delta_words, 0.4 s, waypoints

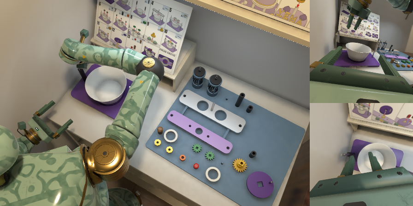R -318 985 688, 1 90 44, 100 1 -4, 42. L -428 1046 476, 70 -4 71, 72 1 -70, 110. Base. Camera 2025, -4 90 44, 100 4 0

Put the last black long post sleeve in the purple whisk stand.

R right 101 down 4 near 31 tipnear 2 cw 6 L right 0 B500500500
